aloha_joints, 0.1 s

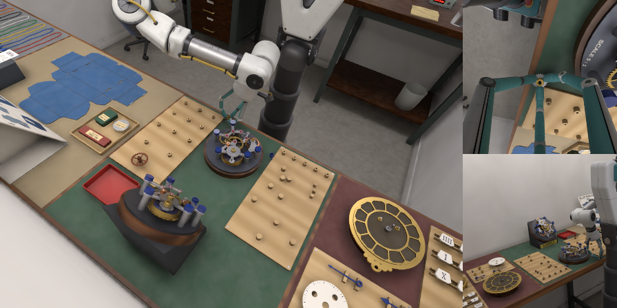R joints 63 30 -108 126 -124 98 -61, 209 -129 876, -1 -31 -95, 96 -26 8, 14, tips 0 -12 199, 12 7 199, -12 7 199. Torso joints 505. Camera 827 175 1547, -56 -25 -79, -50 86 8
[1.095, 0.518, -1.879, 2.192, -2.157, 1.718, -1.068, 0.08, 0.000, -0.012, 0.199, 0.012, 0.007, 0.199, -0.012, 0.007, 0.199, 0.505]

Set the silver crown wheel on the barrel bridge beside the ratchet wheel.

[1.094, 0.519, -1.880, 2.190, -2.159, 1.716, -1.070, 0.00, 0.000, -0.005, 0.196, 0.002, 0.000, 0.195, -0.001, 0.001, 0.195, 0.505]
